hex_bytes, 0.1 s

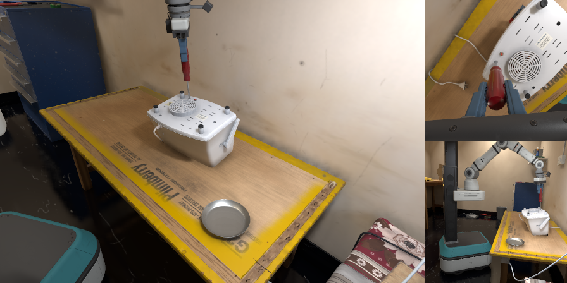R -85 198 859, 8 99 10, 3 10 -99, 25. Base. Camera 528, 2 52 85, 100 -4 0

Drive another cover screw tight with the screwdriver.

7F87FB80580080571DFFA800800800
